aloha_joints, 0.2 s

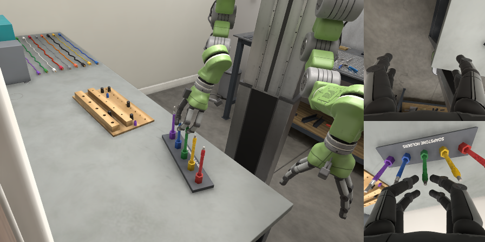R joints -31 -34 74 67 119 123 110, 446 -66 160, 28 -20 -94, 58 81 0, 21, tips 19 -18 146, 18 19 147, -18 18 146, -18 -17 147. L joints 26 -15 70 56 123 144 -173, 452 377 178, 0 0 -100, 0 -100 0, 126, tips 18 74 147, 18 -74 147, -18 -74 147, -18 74 147. Torso joints 848. Base. Camera 1054 394 670, -67 -51 -54, -65 76 8
[0.448, -0.270, 1.225, 0.984, 2.139, 2.521, -3.021, 1.00, 0.018, 0.074, 0.147, 0.018, -0.074, 0.147, -0.018, -0.074, 0.147, -0.018, 0.074, 0.147, -0.548, -0.589, 1.295, 1.172, 2.079, 2.140, 1.925, 0.17, 0.019, -0.018, 0.146, 0.018, 0.019, 0.147, -0.018, 0.018, 0.146, -0.018, -0.017, 0.147, 0.848, 0.000, 0.000, 0.000]

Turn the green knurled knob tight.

[0.448, -0.271, 1.225, 0.985, 2.139, 2.522, -3.021, 1.00, 0.018, 0.074, 0.147, 0.018, -0.074, 0.147, -0.018, -0.074, 0.147, -0.018, 0.074, 0.147, -0.493, -0.614, 1.308, 1.189, 2.207, 2.085, 1.686, 0.17, 0.019, -0.019, 0.146, 0.018, 0.020, 0.147, -0.018, 0.019, 0.146, -0.018, -0.018, 0.147, 0.848, 0.000, 0.000, 0.000]
